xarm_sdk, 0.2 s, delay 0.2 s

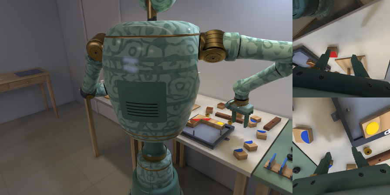R 240 -426 78, 9 -9 -99, 69 72 -1, 58. L 325 78 93, 16 -41 -90, 93 37 0, 58. Base. Camera -774 -186 628, 89 25 -38, 25 -97 -4
right.set_servo_cartesian([240.5, -426.1, 77.7, -179.6, 7.2, 136.2])
right.set_gripper_position(448)
left.set_servo_cartesian([325.2, 78.0, 93.0, 179.9, 25.9, 111.4])
left.set_gripper_position(449)
base.move(0.0, 0.0, 0.0)

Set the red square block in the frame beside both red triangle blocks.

right.set_servo_cartesian([327.0, -498.6, 66.8, -180.0, 3.1, 126.5])
left.set_servo_cartesian([331.8, -5.7, 62.9, 179.5, 28.8, 130.2])
base.move(-0.1, 0.0, 0.0)
